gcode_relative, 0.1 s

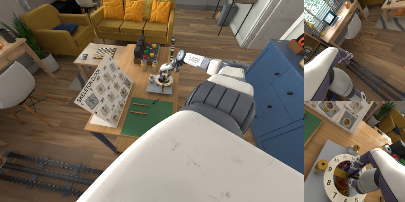R 432 -635 102, 0 0 -100, 95 32 0, 9, tips 15 35 124, 23 57 125, 7 61 126, -10 41 62, -22 40 56. L 540 151 492, 0 0 -100, -100 0 0, 96, tips 15 12 123, 21 -106 124, 4 -106 125, -13 -107 122, -28 -104 102. Base. Head -52 55. Camera 96 -57 737, 36 -45 -82, -78 -62 0

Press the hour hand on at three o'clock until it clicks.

T1 G91 G1 X0.0 Y0.0 Z0.0 A0.0 B0.0 C0.0 S0.0
T1 M100 (ring) 0.2 0.9 -0.9
